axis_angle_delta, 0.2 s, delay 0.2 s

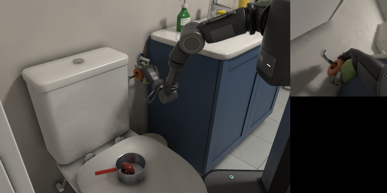R 504 -454 173, 54 -76 -37, 21 -30 93, 63, tips 16 10 113, 26 89 113, 6 88 114, -12 46 57, -25 44 52. Camera 434 637 674, 4 -86 -50, -100 -4 -1

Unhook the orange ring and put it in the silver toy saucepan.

position: 3.5 3.6 0.2; rotation: 0.97 -0.19 0.11 16.0; gripper: 4.8; thumb: 0.1 1.7 -0.2; index: -0.1 -0.6 0.1; middle: 0.0 -0.6 0.0; ring: 0.0 0.0 0.0; little: 0.0 0.0 0.0
